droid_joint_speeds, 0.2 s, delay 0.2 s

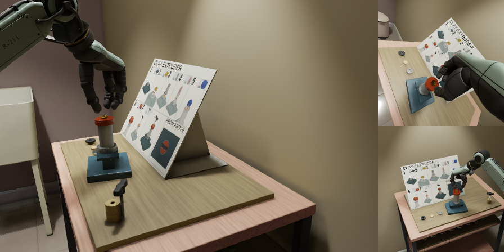R joints -42 8 114 6 -85 -8, 441 381 201, 0 0 -100, 62 78 0, 26, tips 20 36 148, 30 80 149, 8 82 149, -13 48 78. Torso joints 806. Camera 545 -418 376, 14 95 -29, 99 -15 -1

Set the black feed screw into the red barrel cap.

[0.12, -0.19, 0.20, -0.33, 0.00, 0.49, 0.72, 0.000, 0.000, 0.000, 0.000, 0.000, 0.000, 0.000, 0.000, 0.000, 0.000, 0.000, 0.000, 0.000]
